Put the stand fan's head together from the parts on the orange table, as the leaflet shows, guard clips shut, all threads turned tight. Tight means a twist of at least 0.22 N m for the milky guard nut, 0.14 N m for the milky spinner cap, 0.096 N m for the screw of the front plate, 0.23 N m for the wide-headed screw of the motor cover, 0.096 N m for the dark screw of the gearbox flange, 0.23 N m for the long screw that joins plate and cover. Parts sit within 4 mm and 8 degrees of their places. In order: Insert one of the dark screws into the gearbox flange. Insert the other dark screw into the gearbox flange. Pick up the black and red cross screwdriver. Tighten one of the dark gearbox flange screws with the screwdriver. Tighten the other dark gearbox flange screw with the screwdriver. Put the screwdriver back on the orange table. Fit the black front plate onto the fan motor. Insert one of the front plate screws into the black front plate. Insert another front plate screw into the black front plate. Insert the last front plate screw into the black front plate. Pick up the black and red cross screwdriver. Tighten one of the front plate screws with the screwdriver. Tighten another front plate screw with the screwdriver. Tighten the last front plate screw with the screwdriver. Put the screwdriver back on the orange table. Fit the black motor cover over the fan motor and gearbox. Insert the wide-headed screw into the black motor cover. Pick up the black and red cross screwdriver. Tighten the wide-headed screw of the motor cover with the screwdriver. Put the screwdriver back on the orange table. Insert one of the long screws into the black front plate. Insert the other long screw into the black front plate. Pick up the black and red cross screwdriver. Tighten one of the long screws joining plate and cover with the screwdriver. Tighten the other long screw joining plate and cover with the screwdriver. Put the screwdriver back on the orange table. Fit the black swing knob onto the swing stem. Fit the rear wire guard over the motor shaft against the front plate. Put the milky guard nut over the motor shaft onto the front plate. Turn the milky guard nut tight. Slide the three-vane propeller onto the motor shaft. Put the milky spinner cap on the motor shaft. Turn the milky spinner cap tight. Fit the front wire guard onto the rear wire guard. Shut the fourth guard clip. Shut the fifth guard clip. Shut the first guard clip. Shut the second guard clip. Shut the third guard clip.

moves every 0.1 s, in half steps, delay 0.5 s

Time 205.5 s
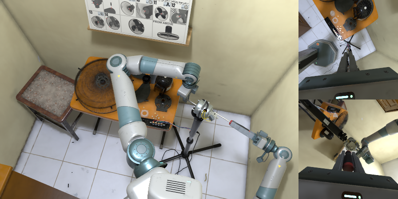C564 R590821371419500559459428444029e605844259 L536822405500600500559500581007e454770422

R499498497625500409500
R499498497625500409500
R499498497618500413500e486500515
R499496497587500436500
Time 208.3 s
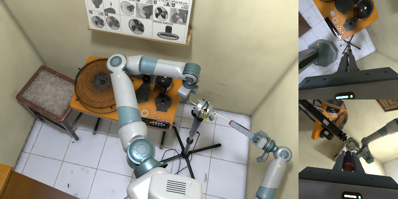C564 R590821372419500559468416456029e605843259 L536822405500600500559500581007e454770422

hold
hold
hold
L497498498
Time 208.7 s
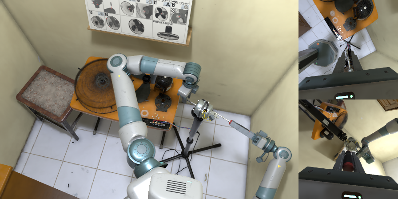C564 R590821372420500560468416456029e605844259 L536822405500600500559500581024e454770422

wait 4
R509488489506500494500
R523474479518500486500
R525442478547500466500e516482508
R518412483574498445500e513476520
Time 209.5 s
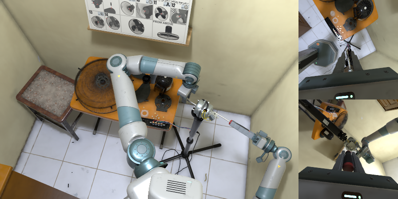C564 R590821372420500560468416456029e605844259 L536822405500600500559500581024e454770422

R500394488593498426500e513470529
R485388490600496416500e516466531
R468400487598494408500e519466526
R456414484591494403500e521468520
R450426483589492400500e523466517
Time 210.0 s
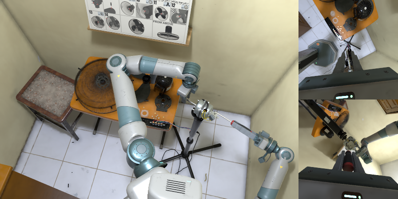C564 R592816370420500560459427445029e607842259 L535822405500600500559500581024e454769422

R446434481584488399500e525462516
R447440483581484397500e529456518
R447446483576482397500e532450520 L499492497
R449450487572478396500e533442523 L499468497
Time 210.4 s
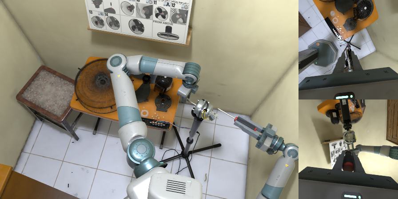C564 R590800368420506559441488420029e610837263 L536822405500600500559500581024e454770422

R451454488569474397500e535434524 L499438497
R453458489563470395500e537424528 L501412494498498499500
R454462490558466395500e538416531 L505400492497492498500
R457464494554464395500e535408534 L523400479483472497500
